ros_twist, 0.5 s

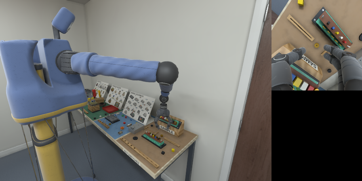R 670 -498 107, -1 0 -100, -65 76 1, 58, tips 0 -47 177, 15 31 178, -15 35 179. Base. Camera -179 -1102 720, 64 72 -26, 75 -67 -1

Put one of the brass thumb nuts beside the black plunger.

twist: {linear: {x: 0.010, y: 0.000, z: 0.000}, angular: {x: -0.01, y: 0.00, z: 0.44}}
gripper: {position: 0.037}
thumb: {thumb_x: 0.000, thumb_y: 0.019, thumb_z: -0.003}
index: {index_x: 0.000, index_y: -0.008, index_z: -0.002}
middle: {middle_x: 0.000, middle_y: -0.010, middle_z: -0.003}
cmd_vel: {linear: {x: 0.000, y: 0.000}, angular: {z: 0.000}}
